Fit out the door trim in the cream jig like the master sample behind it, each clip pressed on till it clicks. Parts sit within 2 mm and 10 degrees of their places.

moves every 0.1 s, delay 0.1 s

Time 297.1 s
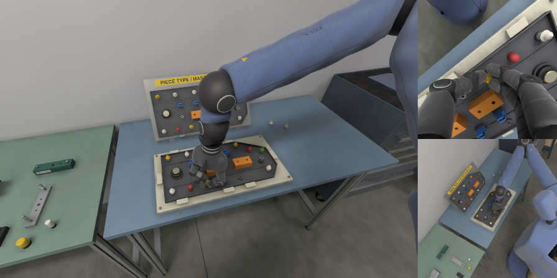C543 R494639344493600503410492543000t500487676i515508676m485513678e598512364 E498543

R499507499
R500507499
R500509499
R499509499
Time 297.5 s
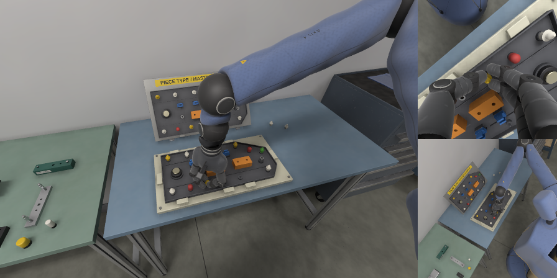C543 R494641345493600504410492543000t500488675i515508676m485512677e597513365 E498543

R499509499
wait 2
R499504498t500501500m500498500
R499501498t500500501m500499500
R499500499t500498500i500502500m500501500
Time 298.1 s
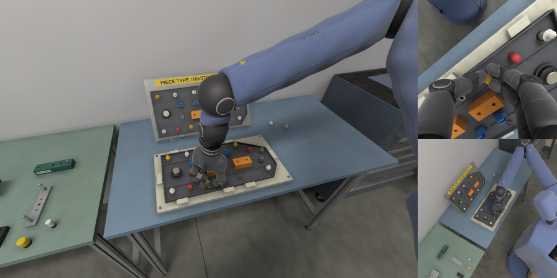C543 R494641345493600504410492543000t500488675i515508676m485512677e597513365 E498543

R499499498t500497500i500503500m500503500
R499496498t500496500i500505500m500504500
R499492498t500496500m500505500
R499487499t500497500i500506500e506491495
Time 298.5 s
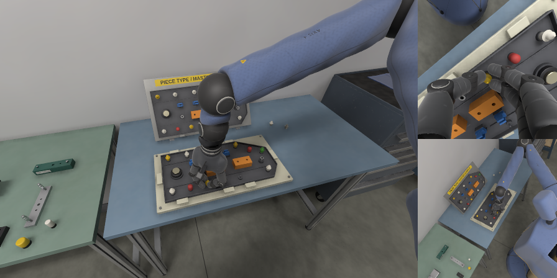C543 R494640344493600503410492543006t500485675i515511676m485516677e598512364 E498543

R500484499t500498501i500504501m500501501e506487493
R501481501i500504501
R503481503t500498502i500503502m500500501
R510487510t500499501
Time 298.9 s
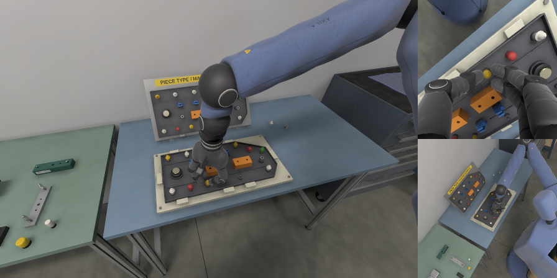C543 R495634344493600503410492543012t500482676i515516677m485518678e599507362 E498543

R519494517
R529498525
R536499531e545508482
R540499535e546507479
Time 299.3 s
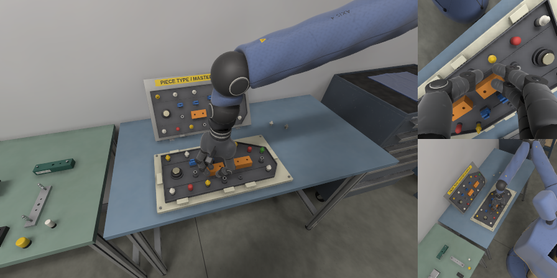C543 R503631351493600503410492543014t500481677i515518678m485518678e610507357 E498543

R541499536e544507478
R541499537e542507478
R542499537e537508479
R542499536e535507479
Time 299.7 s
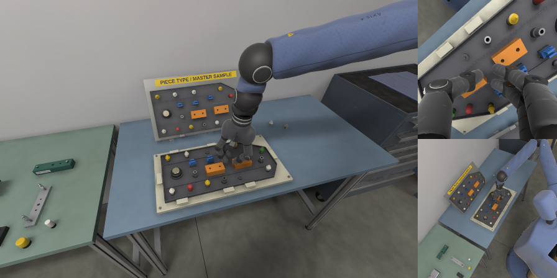C543 R519631367492600503410492543014t500481677i515518678m485518678e627510348 E498543

R542499537e530509481
R541498536e525508483
R541498536e523507484
R541499537501500500500e521506484
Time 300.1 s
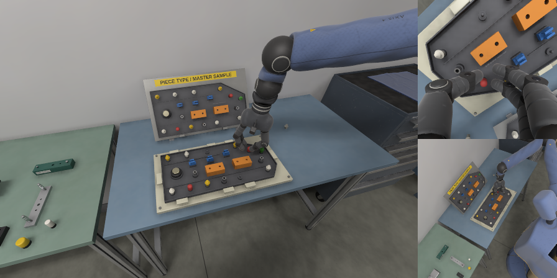C543 R540631384493600502410492543014t500481677i515518678m485518678e642513338 E498543

R541499537e517506487
R542499536e514506489
R542498537e512505491
R542499537e510506493
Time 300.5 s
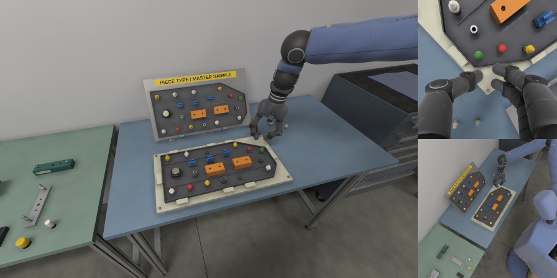C543 R555631398492600502410492543014t500481677i515518678m485518678e647515334 E498543

R542498537e506505496
R541498536e504505498
R541498536e502504500
R540499535e499502502
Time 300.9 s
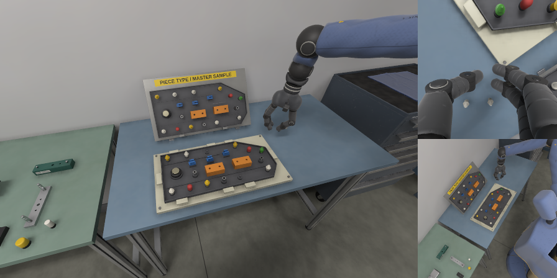C543 R575631416492600502410492543014t500481677i515518678m485518678e650516332 E498543

R538499534
R534502530
R528508525
R519515517502500499500
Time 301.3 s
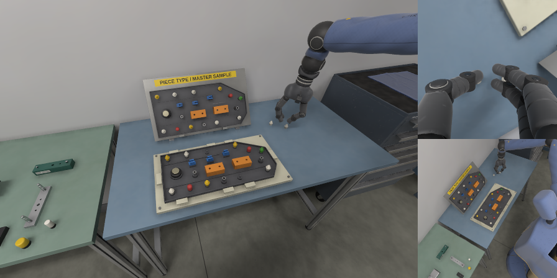C543 R591632429492600502410492543014t500481677i515518678m485518678e648518334 E498543

R510519510
R504517503
R500510500
hold
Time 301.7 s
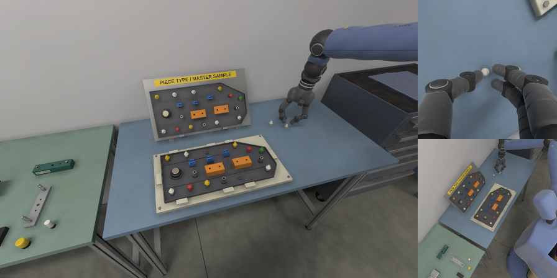C543 R595640433493600503410492543014t500481677i515518678m485518678e648522335 E498543

hold
R499499499
hold
hold
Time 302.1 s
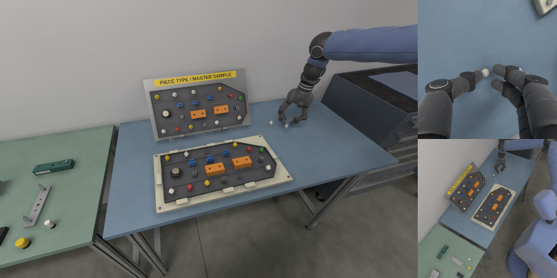C543 R595640434493600503410492543014t500481677i515518678m485518678e648522335 E498543

R499498499
R499500499
R500504500e497503504
R500508500e497504504
R500511499
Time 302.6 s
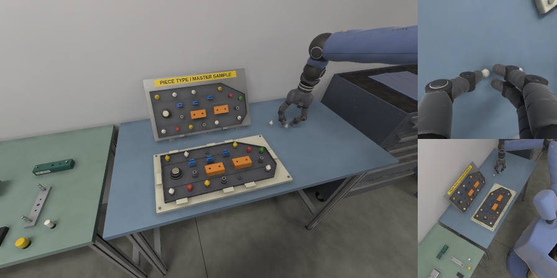C543 R595642434493600503410492543014t500481677i515518678m485518678e648523336 E498543

R499510499t500505500i500495500m500495500
R499507499
Rt500505500i500495500m500495500
Rt500505500i500495500m500495500
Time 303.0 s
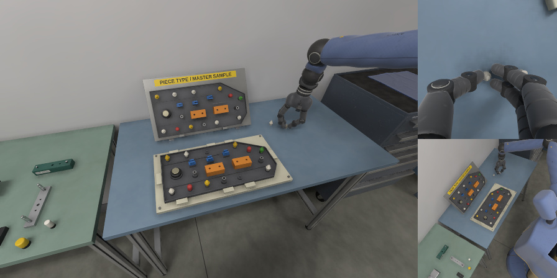C543 R596646434493600503410492543006t500485677i515514678m485514678e648524336 E498543

R499498499t500505500i500495500m500495500
Rt500500499i500495500m500500499
Rt500502499i500499499m500498499
Rt500505498i500498499m500495498
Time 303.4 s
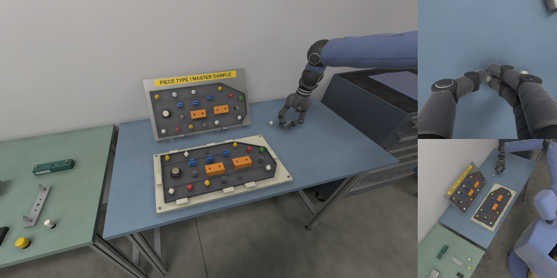C543 R596646434493600504410492543001t500487677i515509678m485513678e648524336 E498543

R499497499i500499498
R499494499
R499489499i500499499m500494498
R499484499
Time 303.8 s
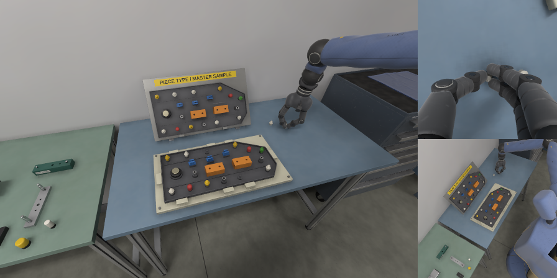C543 R596645434493600504410492543000t500489676i515507676m485513678e648524336 E498543

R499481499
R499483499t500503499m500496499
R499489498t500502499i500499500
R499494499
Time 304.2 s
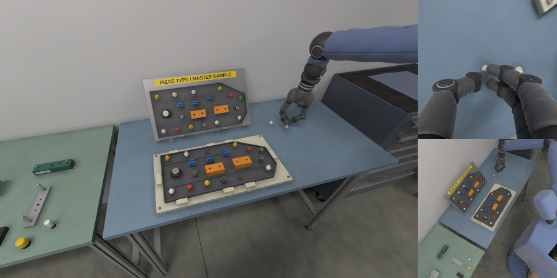C543 R596639434493600504410492543000t500492675i515507676m485507677e648521335 E498543

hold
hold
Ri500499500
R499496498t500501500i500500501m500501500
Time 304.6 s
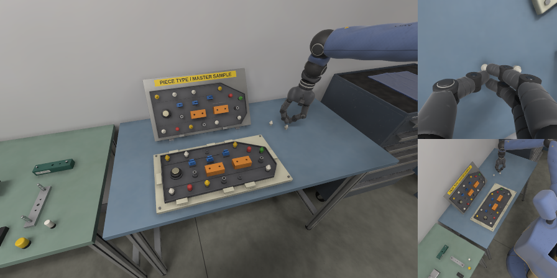C543 R596638434493600504410492543000t500492675i515507676m485507677e648521335 E498543

R498493496t500496501i500504501m500504501
R498494495t500490501i500509501m500509501
R497500494t500489501i500510501m500509501e500500500
R498506494
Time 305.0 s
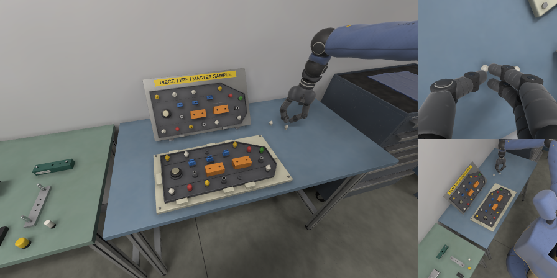C543 R595637433493600504410492543004t500486676i515512678m485513678e649521334 E498543

R498507496
R499506498
Rm500501500
hold
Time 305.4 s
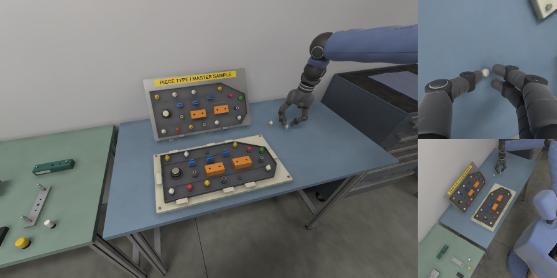C543 R595640432493600503410492543014t500481676i515518678m485517678e649521334 E498543

hold
hold
R500503499
R500507499
R500511499
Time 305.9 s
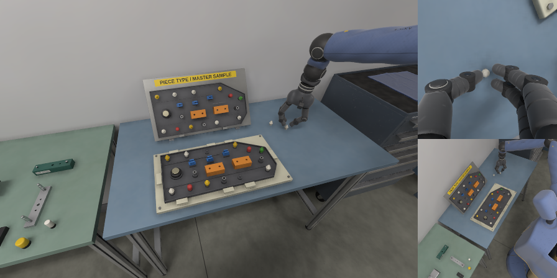C543 R595642432493600503410492543014t500481676i515518678m485518678e649522334 E498543

R500512499t500504500i500495500m500495500
R499510499
R499505499t500504500i500495500m500495500
Rt500505500i500494500m500494500
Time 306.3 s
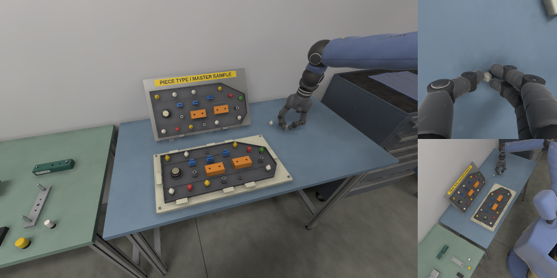C543 R595646432493600503410492543007t500484676i515514678m485514678e649524335 E498543

Ri500494500m500495500
Rt500499500i500495500m500499500
Rt500502499i500499499m500497498
Rt500505497i500499498m500496497
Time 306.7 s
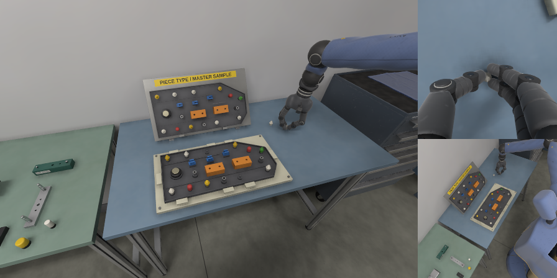C543 R595646432493600504410492543002t500485677i515508678m485512679e649525335 E498543

Rt500505498m500496498
R499496499t500505498i500498499
R499492499t500504499i500499500m500495499
R499486499
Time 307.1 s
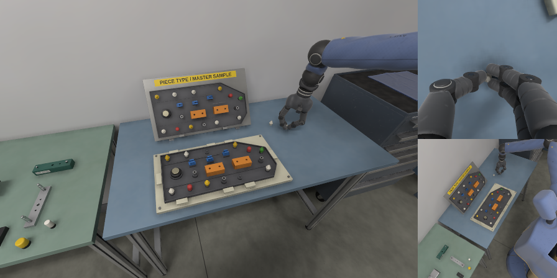C543 R595646432493600504410492543000t500488676i515507676m485512678e649525335 E498543

R499482499
R499482499e497491500
R499485499e497493501
R499491499
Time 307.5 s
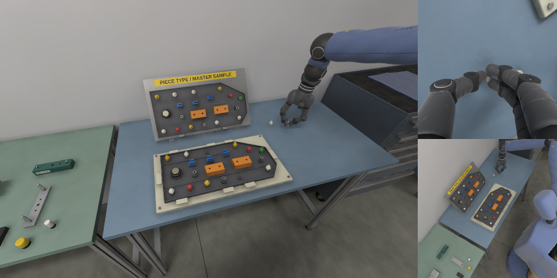C543 R595639432493600504410492543000t500488676i515506677m485512679e649521334 E498543

R499496499
hold
R499498499
hold
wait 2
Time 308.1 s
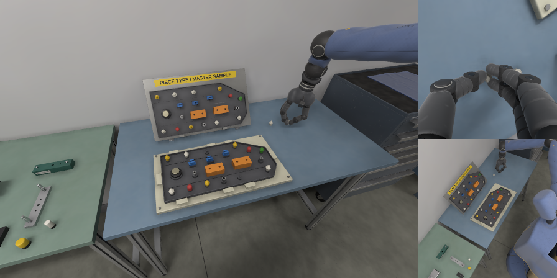C543 R595639432493600504410492543000t500488676i515506677m485512679e649521334 E498543

R499497499
hold
R498498499
hold
hold
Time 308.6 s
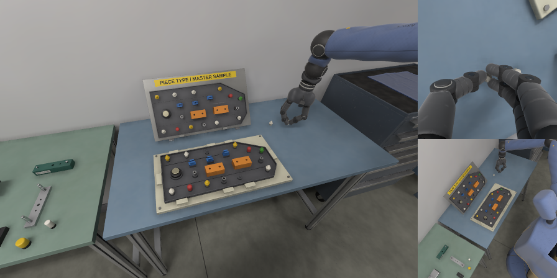C543 R595639432493600504410492543000t500488676i515506677m485512679e649521334 E498543

R499492499
R497485498
R490477494
R481474490
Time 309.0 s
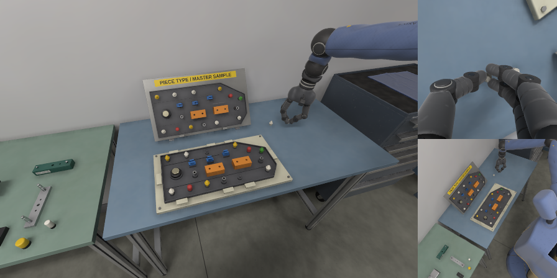C543 R594635431493600504410492543000t500488676i515506677m485512679e649519333 E498543

R470479486e495491501
R461488483e493494504
R454496479e492498507
R451498477e491500509
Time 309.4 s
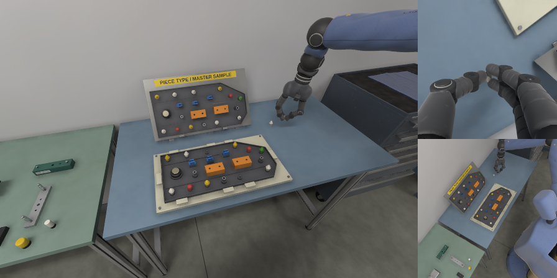C543 R584628427493600504410492543000t500488676i515506677m485511679e648515333 E498543

R449498476500500501500e489499510
R449499476e488500511
R449498476e486501513
R448499476e483500515
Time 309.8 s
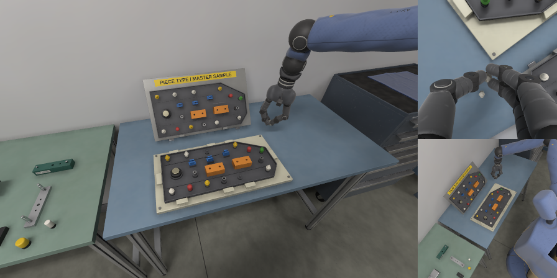C543 R561628416493600505410491543000t500488676i515506677m485511679e642514338 E498543

R449499476e481499515
R448498476e479499516
R448498476e479499516
R448498476e475499518
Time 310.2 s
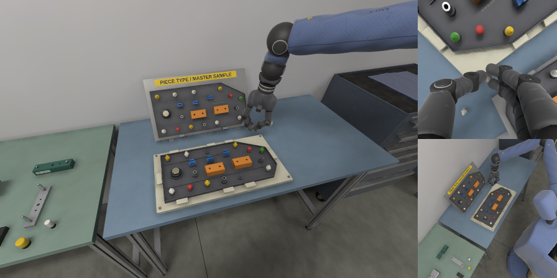C543 R540628407493600505410491543000t500488676i515506677m485511679e633512345 E498543

R448499476e474499518
R449499476500500501500e471499518
R449499476e470500518
R450499476e468501518
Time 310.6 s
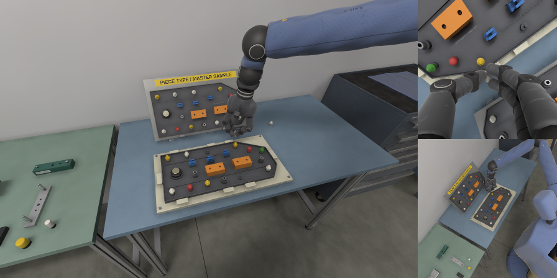C543 R519628397492600505410491543000t500488676i515506677m485511679e620510353 E498543

R454499478e470501516
R459498481e472501514
R465500483e476501512
R472503486m500494498
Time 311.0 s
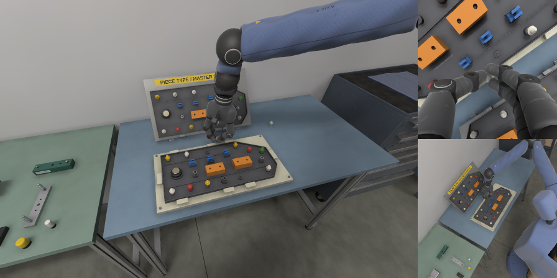C543 R501628389492600505410491543000t500488676i515506677m485511679e607509359 E498543

R482510491
R490517495501500501500
R496517498
R498512499
